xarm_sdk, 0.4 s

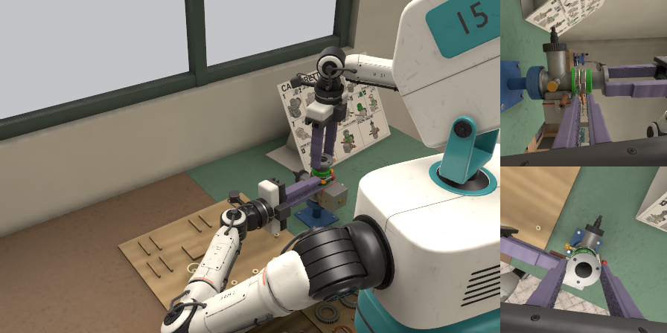R 544 -25 197, 0 0 -100, 55 -83 0, 57. L 503 13 148, 30 -95 0, 10 3 99, 12. Base. Camera -437 557 914, 78 -30 -55, -36 -93 1
right.set_servo_cartesian([544.4, -24.6, 196.7, -180.0, 0.0, 33.4])
right.set_gripper_position(377)
left.set_servo_cartesian([502.6, 13.3, 148.3, 90.0, 6.2, 17.4])
left.set_gripper_position(78)
base.move(0.0, 0.0, 0.0)

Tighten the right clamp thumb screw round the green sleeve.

right.set_servo_cartesian([544.4, -24.5, 197.0, -179.9, -0.1, 33.4])
right.set_gripper_position(311)
left.set_servo_cartesian([505.3, 4.9, 147.5, 89.6, 5.5, 16.9])
base.move(0.1, -0.1, 0.0)
